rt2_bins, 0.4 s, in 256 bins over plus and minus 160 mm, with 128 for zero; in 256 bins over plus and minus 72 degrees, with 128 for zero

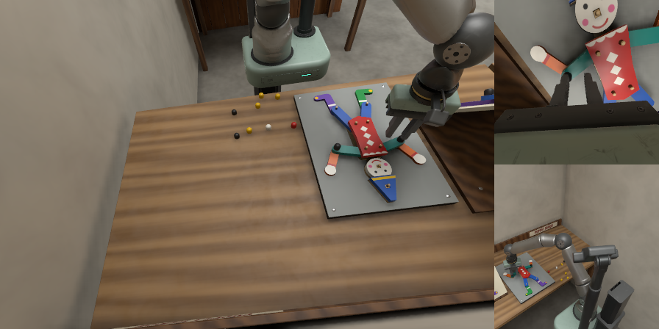R 545 225 58, 1 1 -100, -35 -94 -1, 24. Camera 853 -127 517, -51 -3 -86, 10 99 -9

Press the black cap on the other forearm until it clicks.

0 121 99 152 128 128 125 200
